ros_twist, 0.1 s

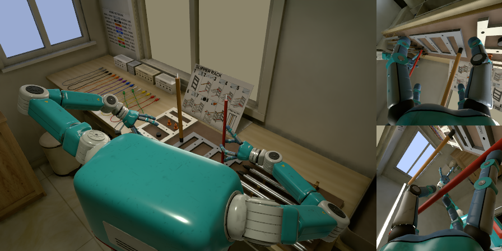R 458 -22 184, 9 100 0, -100 9 0, 21, tips 0 -17 123, 95 0 110, 0 17 123, -96 0 109. L 385 326 191, 30 -69 -66, 1 70 -72, 126, tips 0 72 123, 73 0 123, 0 -72 123, -73 0 123. Base. Camera -363 -321 946, 69 40 -61, 48 -88 -3

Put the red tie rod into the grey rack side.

right_twist: {linear: {x: -0.010, y: -0.065, z: 0.013}, angular: {x: 0.00, y: 0.00, z: 0.00}}
right_gripper: {position: 0.022}
right_thumb: {thumb_x: 0.000, thumb_y: 0.000, thumb_z: 0.000}
right_index: {index_x: 0.000, index_y: 0.000, index_z: 0.000}
right_middle: {middle_x: 0.000, middle_y: 0.000, middle_z: 0.000}
right_ring: {ring_x: 0.000, ring_y: 0.000, ring_z: 0.000}
left_twist: {linear: {x: 0.000, y: 0.000, z: 0.000}, angular: {x: 0.00, y: 0.00, z: 0.00}}
left_gripper: {position: 0.126}
left_thumb: {thumb_x: 0.000, thumb_y: 0.000, thumb_z: 0.000}
left_index: {index_x: 0.000, index_y: 0.000, index_z: 0.000}
left_middle: {middle_x: 0.000, middle_y: 0.000, middle_z: 0.000}
left_ring: {ring_x: 0.000, ring_y: 0.000, ring_z: 0.000}
cmd_vel: {linear: {x: 0.000, y: 0.000}, angular: {z: 0.00}}
